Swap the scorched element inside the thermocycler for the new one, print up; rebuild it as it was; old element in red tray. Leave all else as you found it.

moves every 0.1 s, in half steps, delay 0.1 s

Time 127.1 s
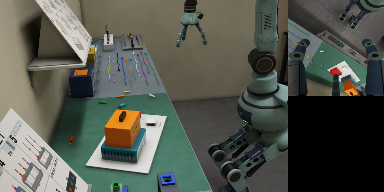C524 R554588607501600500522500402142t500418647i571541647m429541647e640522600

hold
B501501500
B502504499
B504508499
B506511498
B507515498
B509519497
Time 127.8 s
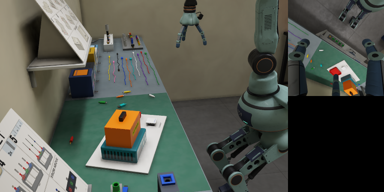C524 R553588604501600500521500402142t500418647i571541647m429541647e639522596

B511522496
B513525496
B514527496
B515529495
B516532495
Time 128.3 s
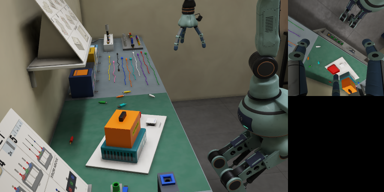C524 R550588592501600500520500402142t500418647i571541647m429541647e636522583

B517535494
B518536494
B519536494
B519537494
B519538494
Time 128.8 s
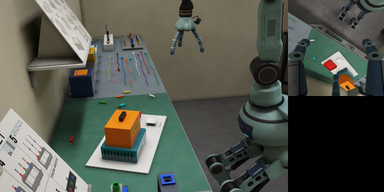C524 R544588573501600500518500402142t500418647i571541647m429541647e630522562

B519538494
B519537494
B519537494
B518536494
B517534494
